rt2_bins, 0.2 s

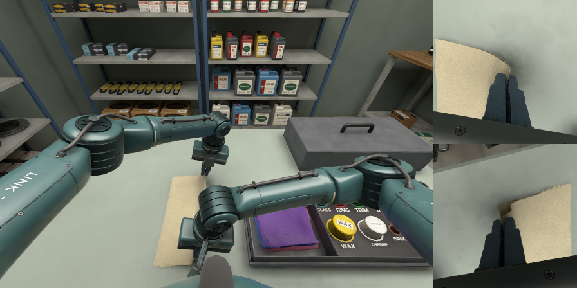R 292 43 51, 1 22 -98, 0 98 22, 3. L 553 41 50, 1 22 -98, -1 -98 -22, 2. Base. Head 0 40. Camera 114 0 546, 77 0 -64, 0 -100 0

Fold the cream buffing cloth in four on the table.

0 128 116 117 129 128 128 248 128 116 117 131 128 128 248 128 128 128 128 128
